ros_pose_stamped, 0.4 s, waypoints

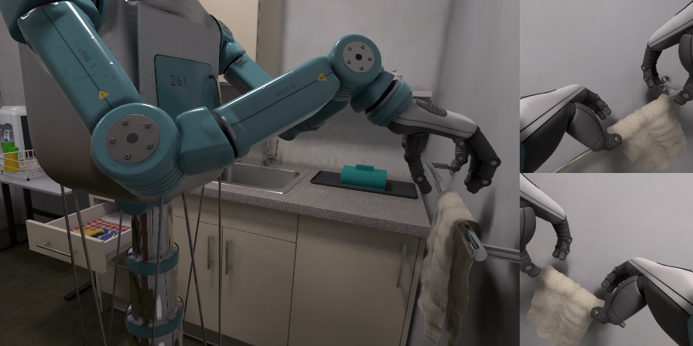R 595 -66 593, 27 24 -93, 96 0 28, 42, tips 15 19 124, 21 76 125, 4 75 125. L 596 57 593, 27 -24 -93, -96 0 -28, 42, tips 15 -19 124, 21 -75 125, 4 -75 125. Base. Camera 503 -581 706, -35 90 -25, 93 37 5
right_pose: {position: {x: 0.5955, y: -0.0663, z: 0.5926}, orientation: {x: 0.681, y: 0.708, z: 0.184, w: 0.016}}
right_gripper: {position: 0.0420}
right_thumb: {thumb_x: 0.0147, thumb_y: 0.0186, thumb_z: 0.1243}
right_index: {index_x: 0.0214, index_y: 0.0757, index_z: 0.1254}
right_middle: {middle_x: 0.0042, middle_y: 0.0755, middle_z: 0.1254}
left_pose: {position: {x: 0.5959, y: 0.0574, z: 0.5928}, orientation: {x: -0.684, y: 0.705, z: -0.184, w: 0.016}}
left_gripper: {position: 0.0415}
left_thumb: {thumb_x: 0.0149, thumb_y: -0.0186, thumb_z: 0.1244}
left_index: {index_x: 0.0210, index_y: -0.0750, index_z: 0.1250}
left_middle: {middle_x: 0.0043, middle_y: -0.0754, middle_z: 0.1251}
base: {forward: 0.0000, left: 0.0000, turn_left: 0.000}

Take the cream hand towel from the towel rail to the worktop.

right_pose: {position: {x: 0.6025, y: -0.0658, z: 0.5916}, orientation: {x: 0.681, y: 0.708, z: 0.186, w: 0.017}}
right_gripper: {position: 0.0418}
right_thumb: {thumb_x: 0.0149, thumb_y: 0.0188, thumb_z: 0.1243}
right_middle: {middle_x: 0.0042, middle_y: 0.0756, middle_z: 0.1253}
left_pose: {position: {x: 0.6022, y: 0.0568, z: 0.5918}, orientation: {x: -0.684, y: 0.706, z: -0.184, w: 0.015}}
left_gripper: {position: 0.0418}
left_thumb: {thumb_x: 0.0150, thumb_y: -0.0184, thumb_z: 0.1244}
left_index: {index_x: 0.0210, index_y: -0.0740, index_z: 0.1249}
base: {forward: -0.0004, left: -0.0001, turn_left: 0.000}
